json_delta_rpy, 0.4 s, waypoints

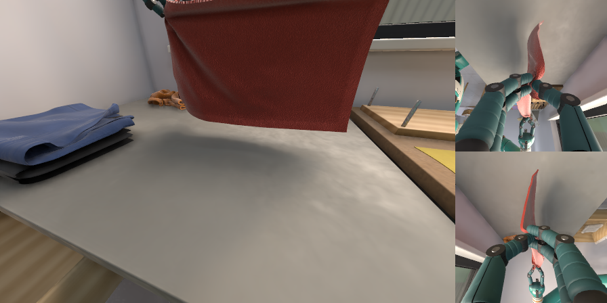R 546 -133 1079, 11 53 -84, -99 9 -7, 0, tips 0 -1 143, 12 1 145, -12 -1 144. L 573 259 1076, 3 -53 -85, 100 -6 7, 0, tips 0 9 145, 12 -6 146, -12 -6 147. Base. Head 14 32. Camera 189 22 979, 83 21 -52, 25 -97 0

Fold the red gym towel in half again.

{"right": {"position": {"x": 6.6, "y": -1.7, "z": -29.7}, "rotation": {"roll": -0.2, "pitch": -4.1, "yaw": -1.3}, "thumb": {"thumb_x": 0.0, "thumb_y": 25.0, "thumb_z": -17.9}, "index": {"index_x": 0.0, "index_y": -21.6, "index_z": -13.0}, "middle": {"middle_x": 0.0, "middle_y": -16.9, "middle_z": -10.0}}, "left": {"position": {"x": 6.2, "y": 6.9, "z": -29.7}, "rotation": {"roll": -0.7, "pitch": -3.2, "yaw": 1.0}, "thumb": {"thumb_x": 0.0, "thumb_y": -31.4, "thumb_z": -20.6}, "index": {"index_x": 0.0, "index_y": 23.6, "index_z": -13.3}, "middle": {"middle_x": 0.0, "middle_y": 25.1, "middle_z": -14.5}}, "base": {"forward": 0.1, "left": 0.0, "turn_left": 0.0}, "head": {"pan": 0.1, "tilt": -0.1}}
